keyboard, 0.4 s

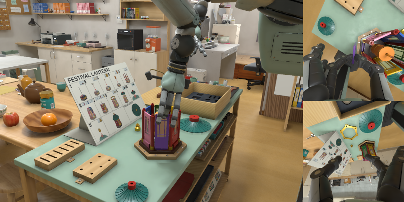R 171 183 1250, -32 87 -38, 75 -1 -66, 59, tips 0 -39 145, 23 102 130, 0 37 146, -23 102 129. L 50 319 777, -22 97 -6, 0 6 100, 0, tips 0 9 144, 23 -78 145, 0 -7 146, -23 -77 145. Base. Camera 1310, 0 33 94, 100 -1 0

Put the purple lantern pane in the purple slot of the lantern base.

L> d3 f3 w7
